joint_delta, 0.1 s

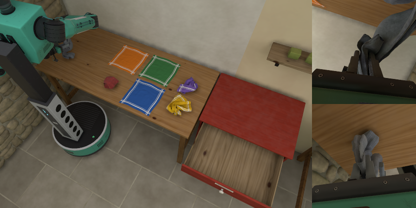R joints 60 1 -101 71 -98 64 -90, 466 132 964, -24 18 -96, -35 -93 -8, 8. L joints -26 11 -20 102 75 3 116, 426 123 958, 91 -32 -26, 29 95 -15, 22. Torso joints 937. Base. Camera -707 -1181 2385, 48 20 -85, 33 -94 -4

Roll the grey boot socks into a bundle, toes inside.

R500500501500502501499498 L516527468483493537511501 B500500500
